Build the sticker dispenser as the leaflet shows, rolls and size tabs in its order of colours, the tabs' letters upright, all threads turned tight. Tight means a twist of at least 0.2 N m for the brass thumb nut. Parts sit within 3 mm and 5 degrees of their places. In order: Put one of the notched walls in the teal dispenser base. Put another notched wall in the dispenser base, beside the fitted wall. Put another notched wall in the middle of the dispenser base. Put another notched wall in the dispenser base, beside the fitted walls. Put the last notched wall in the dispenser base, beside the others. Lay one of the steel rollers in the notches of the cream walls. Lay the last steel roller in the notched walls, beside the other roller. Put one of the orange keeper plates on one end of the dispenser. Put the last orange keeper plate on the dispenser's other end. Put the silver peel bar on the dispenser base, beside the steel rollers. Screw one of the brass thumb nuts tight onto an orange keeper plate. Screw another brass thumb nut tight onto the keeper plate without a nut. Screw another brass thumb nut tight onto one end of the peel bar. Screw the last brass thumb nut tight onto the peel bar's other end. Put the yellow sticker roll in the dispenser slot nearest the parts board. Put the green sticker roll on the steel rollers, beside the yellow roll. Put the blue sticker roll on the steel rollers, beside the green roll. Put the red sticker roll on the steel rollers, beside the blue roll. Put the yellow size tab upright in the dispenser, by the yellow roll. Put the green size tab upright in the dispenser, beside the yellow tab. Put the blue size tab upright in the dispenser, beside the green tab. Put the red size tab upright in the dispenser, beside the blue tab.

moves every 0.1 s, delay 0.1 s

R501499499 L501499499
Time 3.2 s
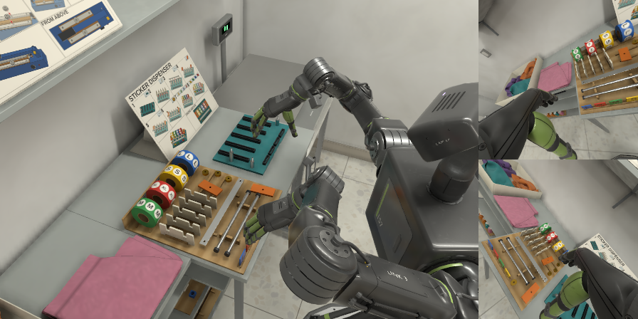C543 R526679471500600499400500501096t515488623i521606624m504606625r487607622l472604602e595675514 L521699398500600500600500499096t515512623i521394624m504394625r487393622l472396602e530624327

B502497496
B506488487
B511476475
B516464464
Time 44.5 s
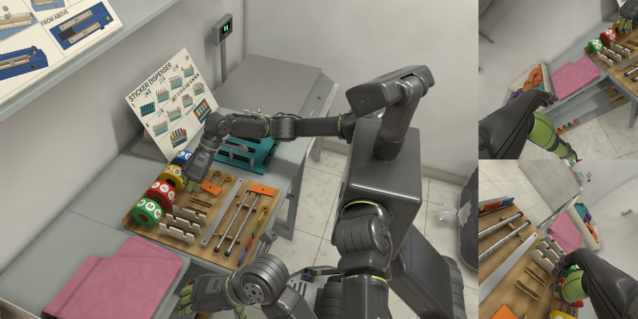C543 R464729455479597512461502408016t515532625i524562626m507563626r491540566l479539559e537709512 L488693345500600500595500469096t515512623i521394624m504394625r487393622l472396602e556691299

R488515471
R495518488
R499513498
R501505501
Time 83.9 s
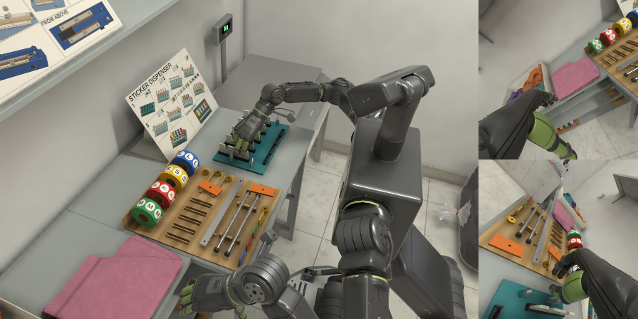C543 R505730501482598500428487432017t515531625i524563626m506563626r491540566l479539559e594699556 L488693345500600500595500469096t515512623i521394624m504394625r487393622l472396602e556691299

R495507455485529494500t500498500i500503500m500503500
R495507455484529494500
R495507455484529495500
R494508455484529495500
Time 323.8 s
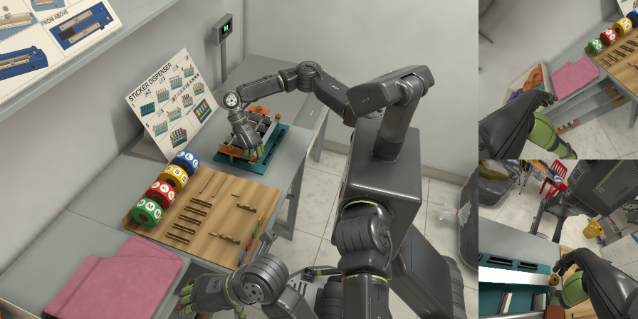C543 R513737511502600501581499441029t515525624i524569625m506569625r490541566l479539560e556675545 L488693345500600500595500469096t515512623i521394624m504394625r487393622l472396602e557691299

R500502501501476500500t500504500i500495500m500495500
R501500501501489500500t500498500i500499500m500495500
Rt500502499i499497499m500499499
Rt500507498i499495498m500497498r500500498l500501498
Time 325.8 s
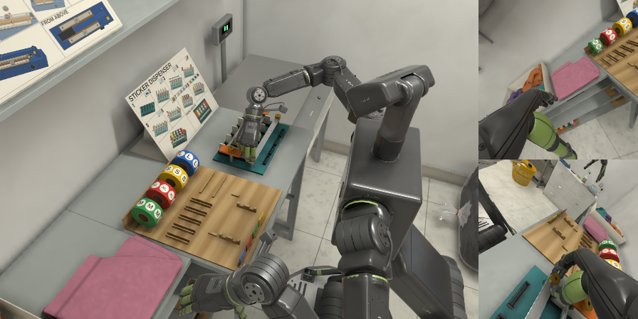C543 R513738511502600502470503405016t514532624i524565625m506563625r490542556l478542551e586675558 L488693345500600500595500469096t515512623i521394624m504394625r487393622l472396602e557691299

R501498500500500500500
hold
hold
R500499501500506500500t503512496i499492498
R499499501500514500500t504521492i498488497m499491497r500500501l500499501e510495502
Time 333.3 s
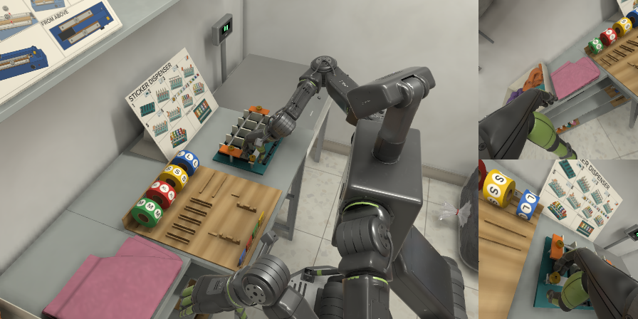C543 R514737511501600502427499568036t515521624i524573625m505572624r490541562l478540557e575674555 L488693344500600500595500469096t515512623i521394624m504394625r487393622l472396602e556691299

Rr500500502
Rr500500502l500500501
hold
Rm501511503l501499501
Rr500499501
R498503503500498499500t500502500i500498500m501503502r500499501
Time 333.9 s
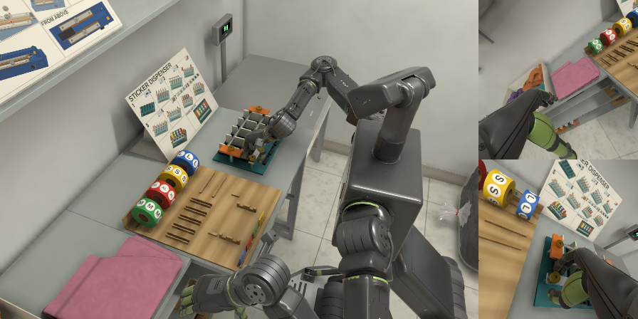C543 R514737511500600502427499568035t515522625i524571625m506572626r490540565l479539559e575674555 L488693344500600500595500469096t515512623i521394624m504394625r487393622l472396602e556691299

R496503503499489499500t500505499m501500500e510498503
R494501503499477499500t500510498i500496499m500497498r500500498l500500498e522497507
R495500502499463499500t500501500i500499500m501501500r500500501l500500501e534498509
R499498502500453499500r500500501l500500501e544499510
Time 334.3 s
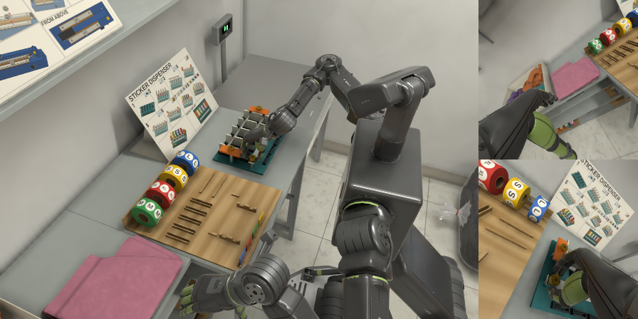C543 R513737511502600502405502532027t515527624i524568625m506569625r490540566l479539559e584673558 L488693345500600500595500469096t515512623i521394624m504394625r487393622l472396602e557691299

R501497502500454500500t500496501m500500501l500500501e540496508
R501497502499459501500
R500497501499463501500
R500500502500465500500
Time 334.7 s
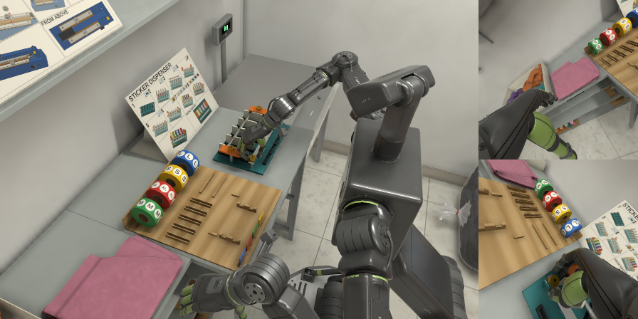C543 R513737511503600502404503471030t515524625i524569625m506569625r490540566l479539560e596672560 L488693345500600500595500469096t515512623i521394624m504394625r487393622l472396602e556691299

R499501502500466500500
R499501502500467501500t500505500i500497500m500496500
R499502502500469501500t500506500i500496500m500495500e491499499
R500503501500472500500t500506500i500496500m500495500
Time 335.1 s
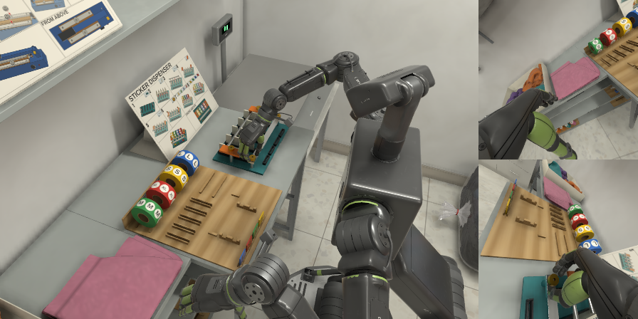C543 R513738512502600502429503430022t515529625i524566625m506565625r490540566l479539560e594672559 L488692345500600500595500469096t515512623i521394624m504394625r487393622l472396602e557691299

R500502501500482500500t500505500i500495500m500495500
R501501500t500501500i500499500m500499500
Rt500505498i500498499m500499499r500500499l500500499
Rt501509497i499496498m500498498r500500497l501500497
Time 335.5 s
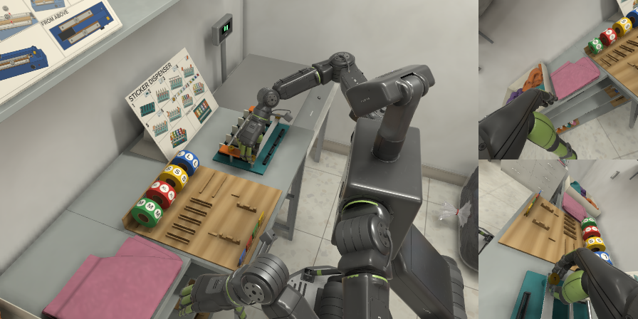C543 R513739512502600502437503422019t515531625i524565625m506563625r490540566l478539560e592672559 L488693345500600500595500469096t515512623i521394624m504394625r487393622l472396602e557691299

Rt501510496i499495498m500496498
Ri499494499r500500497l501501497
Rt501509498i499493499r500500497l501500497
R499499499r500500497l500500498
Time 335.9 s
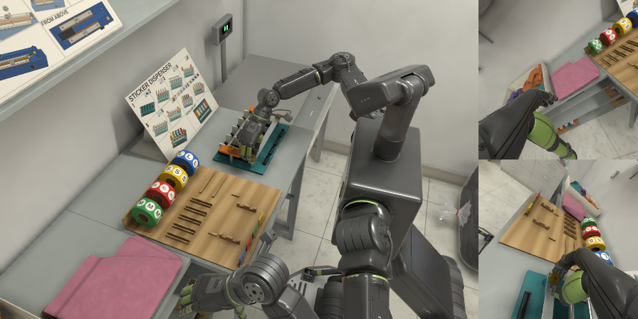C543 R513739512502600502437503422016t515532623i524565625m506561624r490540562l479540556e592672559 L488693345500600500595500469096t515512623i521394624m504394625r487393622l472396602e557691299

Rt501505499i499495499m500499500r500500497l500500498
R500499500t501507498i500496499r500500497l500500498
Rl500501498
Rr500501498l500501498
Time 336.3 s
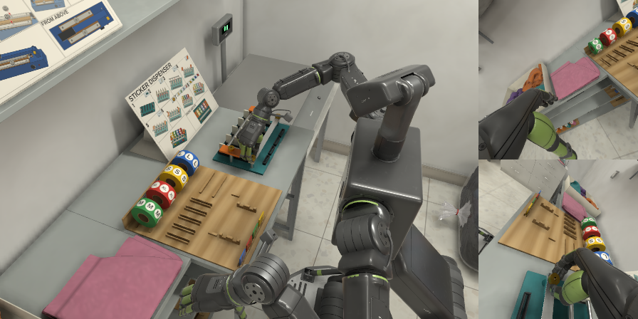C543 R513739512502600502437503423016t515531624i524564625m506561624r490540559l479540553e592672559 L488693345500600500595500469096t515512623i521394624m504394625r487393622l472396602e557691299

R500499500500502500500t502513497i499494498m500497499
R500499500500508500500t503521493i498489497m499493497r500502499l500501499
R500499500499515500500t503526490i498487496m499491496
R500499500499522500500t504529487i498485494m499490495r499501499
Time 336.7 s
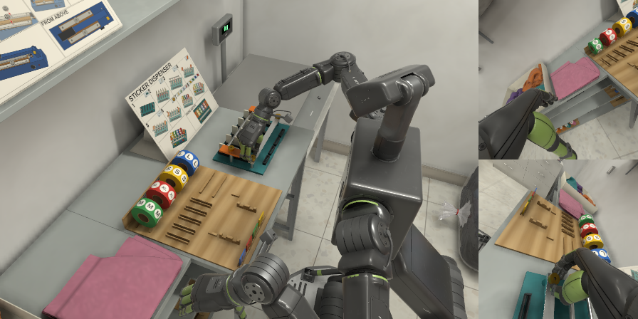C543 R513739512502600501428503431014t514533624i524564625m506559624r490542557l478541552e594672559 L488693345500600500595500469096t515512623i521394624m504394625r487393622l472396602e557691299

R500499500500526500500t506531486i497484494m500489495r499501499
R500499499500528501500t508532485i496482493
R500499499500527501500i496482493r500501499l500501499
R500499499500521500500t511531485
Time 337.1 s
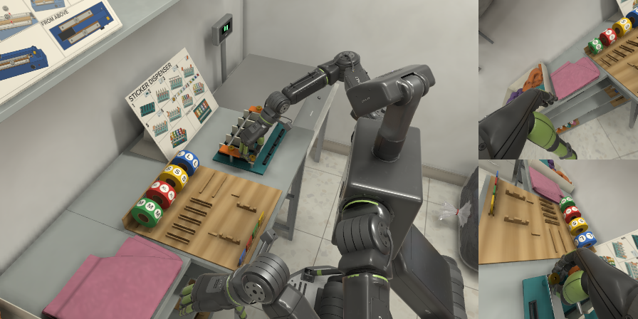C543 R513739512502600501405502469010t508535623i524563625m506557623r490543556l478542551e597672560 L488693345500600500595500469096t515512623i521394624m504394625r487393622l472396602e557691299

R499499499500515500500t513530486e497496500
hold
hold
Rt514528486i497481493m500496498
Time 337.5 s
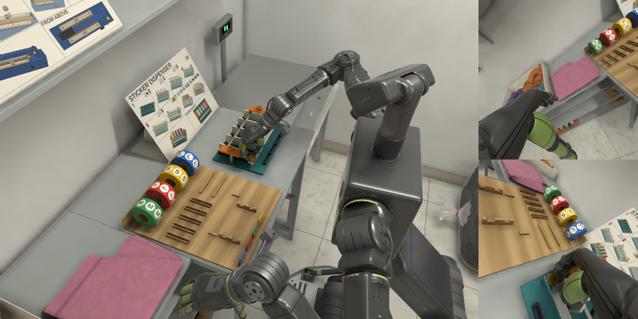C543 R513739513501600501402502478005t510537622i524563625m506551620r490543556l478542551e597671560 L488692345500600500595500469096t515512623i521394624m504394625r487393622l472396602e557691299

R500498496t514528486i497480492m500500501
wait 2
Rt509518494i498488496
Rt502503499i500498499
Rt500498500i500502500m500502500
Rt500497500i500504500m500504500
Rt502492500i500508500m500512501r500499501l500499501
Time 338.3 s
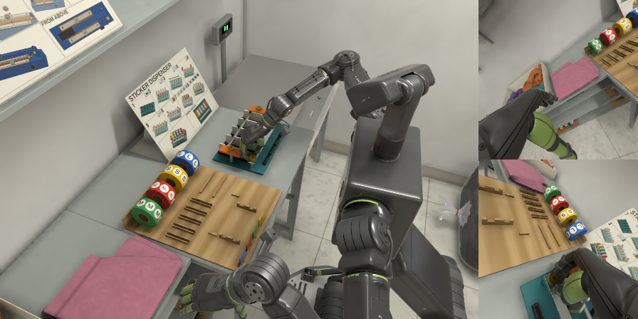C543 R513739513501600502402502478009t509535622i524565625m506551621r490543556l478542551e596671560 L488693345500600500595500469096t515512623i521394624m504394625r487393622l472396602e557691299

Rt505487501i500509500m501519503r500497503l501497503
Rt506487502i500504501m501521504r500498506l501497504
Rt506491502i500500501m501511503r500500505l501499505
Rt502498501m500502502r500500503l500500503
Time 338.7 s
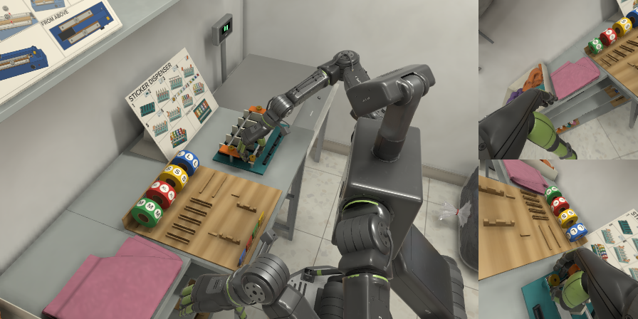C543 R513738511501600501403502478036t514521624i524573625m506572624r490540560l479539554e596671559 L488693344500600500595500469096t515512623i521394624m504394625r487393622l472396602e557691299

Rt500502500i500499500r500500502l500500502
Rr500500502l500500502
Rr500500502
Rr500500502l501500502
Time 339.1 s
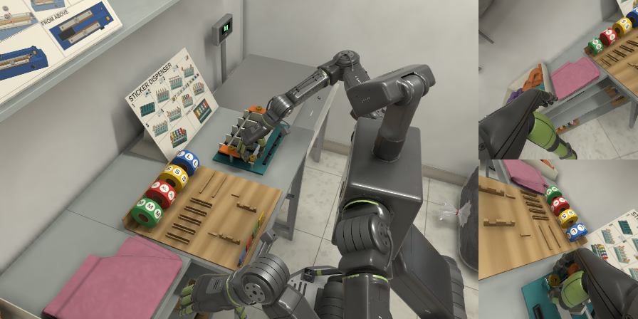C543 R513738512501600502403502478034t515522624i524571626m506571625r490541564l478539558e596671559 L488693345500600500595500469096t515512623i521394624m504394625r487393622l472396602e557691299

Rr500500502
hold
Rl500500501
hold
R500501501
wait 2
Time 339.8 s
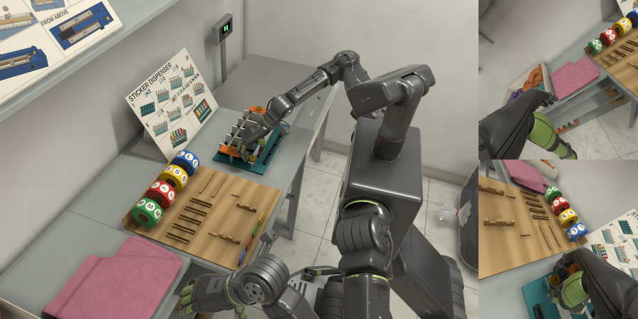C543 R513739512501600502403502478034t515522624i524571626m506571625r490541566l479539560e596671560 L488693345500600500595500469096t515512623i521394624m504394625r487393622l472396602e557691299

hold
R501497500500490499500t500501500i500498500m500499500
R502494499500479499500t500506499i500496499m500497499r500500499l500500499
R501495499500473499500t501510498i500494498m500495498r500500497l501500497
R499497500500470500500t500499500i500499500m500499500r500500501l501500500
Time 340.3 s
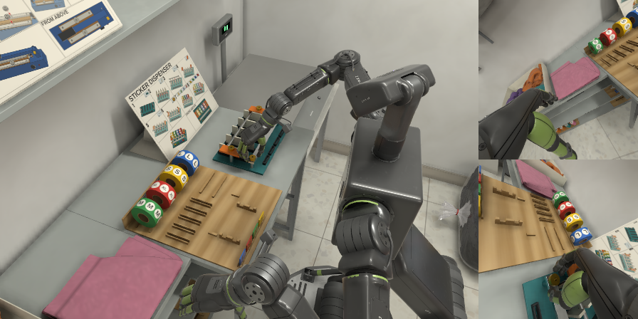C543 R514737511503600502412504453026t515527623i524567625m506568624r490541565l479539558e596670560 L488693345500600500595500469096t515512623i521394624m504394625r487393622l472396602e557691299

R498499501500468501500t500501501i500497501m500497501l500500501e490506499
R500502501499470501500t500505501i500493501m500497501r500500502
R501505501499474500500t500505500i500495500m500495500
R500504501500483500500t500504500i500499500m500495500
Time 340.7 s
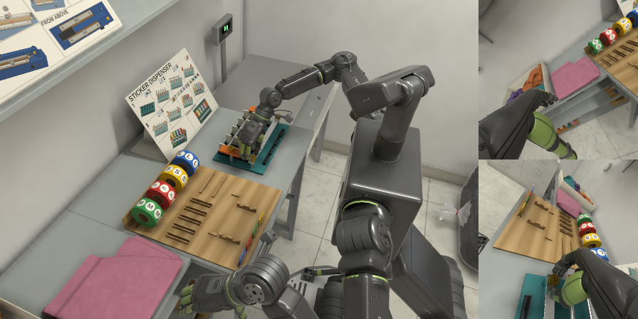C543 R513738511502600501438502422020t515530624i524564626m506565625r490541566l478539559e592673559 L488693345500600500595500469096t515512623i521394624m504394625r487393622l472396602e556691299

Rt500501500i500497499m500499500
Rt500505499i499494499m500499499r500500499l501500499
Rt500509497i499491498m500498498r500500497l501500497
Rt501513496i498490497m500495498
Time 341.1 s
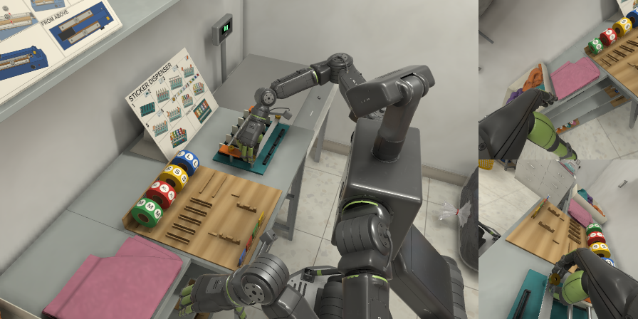C543 R513739511502600501446502416018t515530624i524565626m506563625r490541566l479539559e591673559 L488693345500600500595500469096t515512623i521394624m504394625r487393622l472396602e556691299

R500499501500506500500t502521492i498486495m499492496r500500497
R500499501500513500500t503527489i497483494m499489495r500500497l500500498
R500499501500520500500i497483494l500500498
R501499501500526500500t504527489i496482493r500500497l501501498
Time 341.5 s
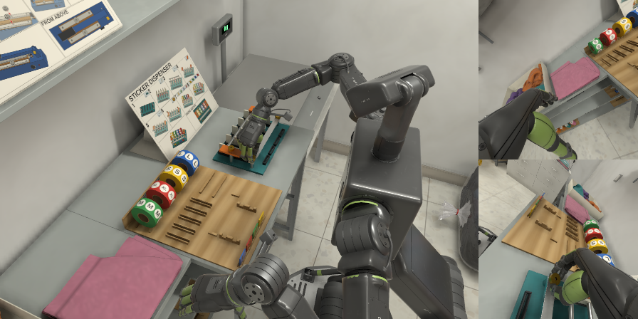C543 R513739511503600501435503424014t514533623i525564626m506560623r490540562l479539556e593673559 L488693345500600500595500469096t515512623i521394624m504394625r487393622l472396602e556691299

R501499501500528500500t505520493i497485495m500494498r500500497l501501498
R501500501500528500500t507518494i497487496m500494498l500501498
R501500501500523500500t509521493i498486496m500492497r500501497l500500498
R501499500500517500500t510524491i497484494m500491496l500500498
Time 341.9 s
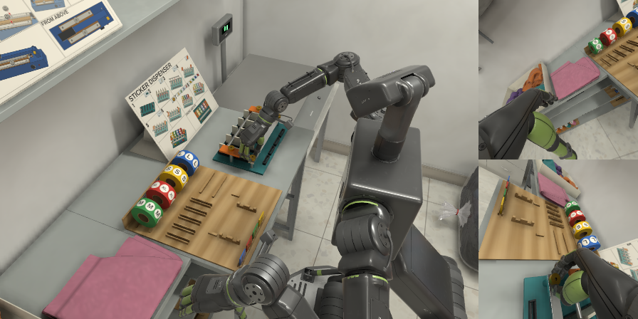C543 R513739512502600501409503460013t510534623i525563626m506560624r490541558l479540553e597672560 L488693345500600500595500469096t515512623i521394624m504394625r487393622l472396602e557691299

R500499500500510500500t511526489i496482493m500491496l500501498
Rt512525490r499501499
Rt514525489
Ri496482493r500501499
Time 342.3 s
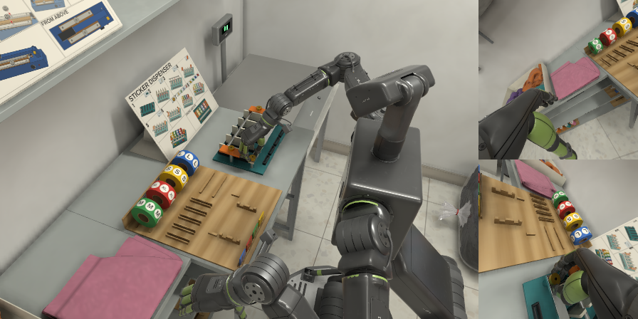C543 R513739512502600501405502467011t509534623i525562626m506559623r490543556l478541551e597672560 L488693345500600500595500469096t515512623i521394624m504394625r487393622l472396602e556691299

hold
Rt515526489r500501499
hold
Rt516526489i496481493
R501499500
R501499499t517526489
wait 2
Rt510515495i497489496m500496498
Rt501501500i500499500m500499500
Rt500498500i500502500m500502500
Rt500496500i500504500m500504500
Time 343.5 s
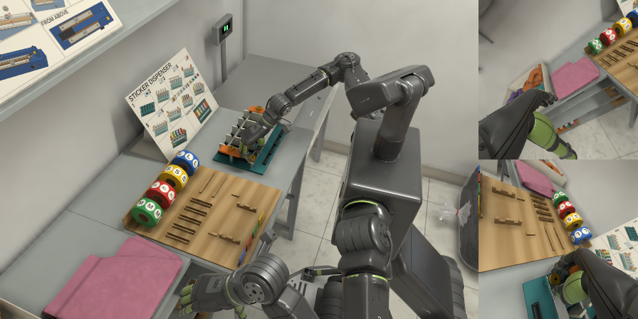C543 R513739512502600501405502468014t508533623i525564626m506560624r490543556l478541551e597672560 L488693345500600500595500469096t515512623i521394624m504394625r487393622l472396602e556691299

Rt502492500i500508499m500509500r500499502l500499501
Rt505491501i499507499m500510501r500499504l500499503
Rt505493501i499503500m500508501r500497504l501498507
Rt504498501m500502501r500499505
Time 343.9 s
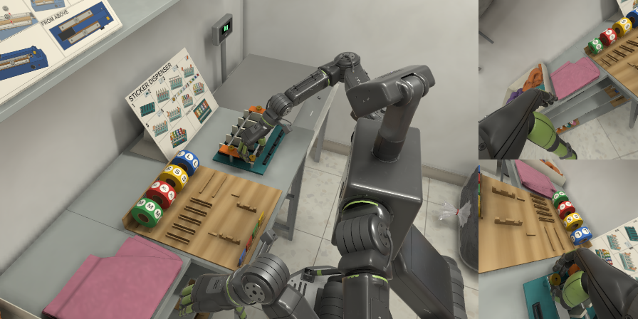C543 R513739511502600501405502468032t513524624i524571625m506571624r490541559l478540554e597672560 L488693345500600500595500469096t515512623i521394624m504394625r487393622l472396602e557691299

R500494501l500500503
R500484500r500500502l500500502
R495477498499502501500t501497500i500502500m500502500r500500502l500500502
R486477495499505502500r500500502
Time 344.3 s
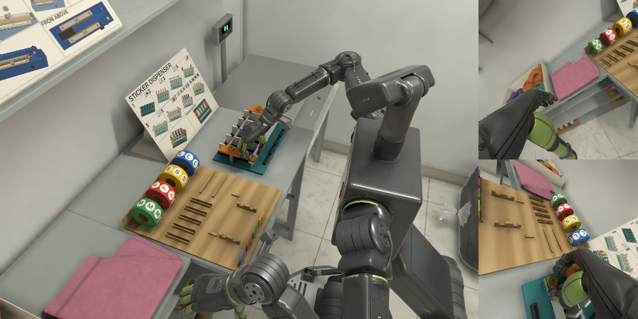C543 R512731511501600500405501470034t515522624i524571626m506571625r490540563l479539559e597671560 L488693345500600500595500469096t515512623i521394624m504394625r487393622l472396602e557691299

R479481492499507503500t500494500i500505500m500505500r500500502e481488497
R476491490499507503500t500496500r500500502
R475497490499508504500t500495500i500506500m500506500
R476499491499508504500t500496500
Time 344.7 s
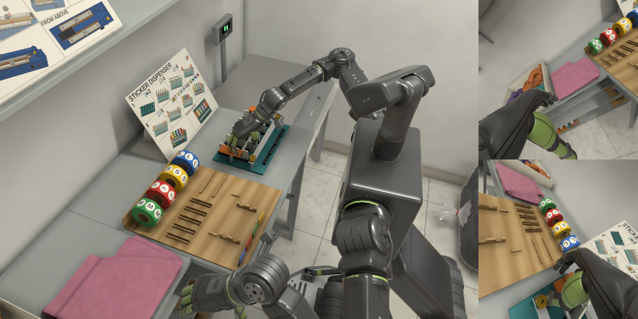C543 R502728507496600500402496480043t515518624i524576626m506576625r490540565l479539559e588667558 L488693345500600500595500469096t515512623i521394624m504394625r487393622l472396602e557691299

R476499491498508504500t500494500i500506500m500506500
R476499491498508504500
R476499490499508504500t500494500i500506500m500505500
R476499490499508504500
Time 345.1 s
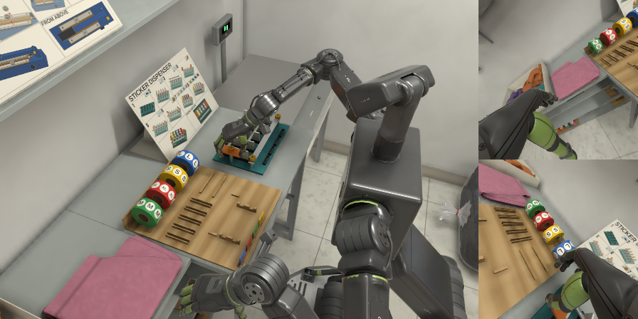C543 R490728503490600499401490493056t515512624i524582626m506582625r490540566l479539559e577668555 L488693345500600500595500469096t515512623i521394624m504394625r487393622l472396602e557691299

R476500491499508504500t500494500i500505500m500506500
R476499491499508504500
R476499491499508504500t500494500i500505500m500506500e477501489
R476499490499508504500e476500487
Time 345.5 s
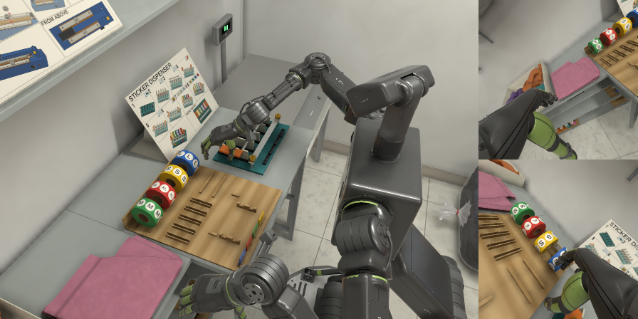C543 R479728499484599499401484505068t515505624i524588626m506588625r490540566l479539559e566669550 L488693345500600500595500469096t515512623i521394624m504394625r487393622l472396602e556691299

R476499490499508504500t500494500i500506500m500505500
R476499491499508505500
R477499491499508505500t500494500i499506500m500506500
R477499491499508504500
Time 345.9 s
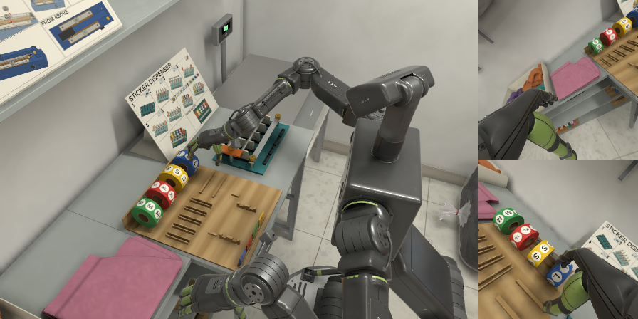C543 R468728494478597500404478517080t514499624i524594626m506594625r490540566l479539559e556671544 L488693345500600500595500469096t515512623i521394624m504394625r487393622l472396602e556691299

R476498491499508504500t501495500i500505500m500506500
R476499491499508504500
R476499491499508504500t500495499i500505499m500505500
R477499491499508504500e480502479
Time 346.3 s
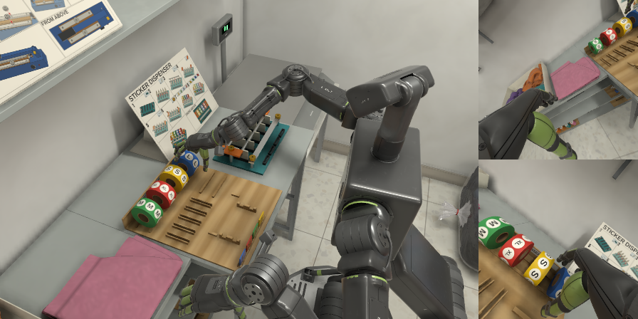C543 R455727489471596502409472531093t515493624i524601625m506601625r490540566l479539559e546674536 L488693345500600500595500469096t515512623i521394624m504394625r487393622l472396602e556691299

R477502491499508504500t500494499i500506499m500506500
R477506491499508504500
R481511492499507504500
R489516496499504503500
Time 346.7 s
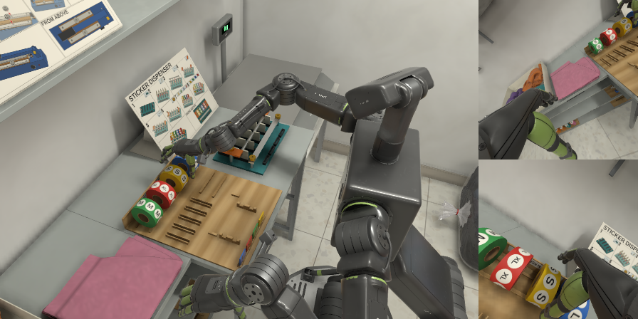C543 R446730486467594504414468540096t515488623i524606624m506606625r490540566l479539559e538677527 L488693345500600500595500469096t515512623i521394624m504394625r487393622l472396602e556691299

R495515499
R499507500500501501500
R501501500
hold
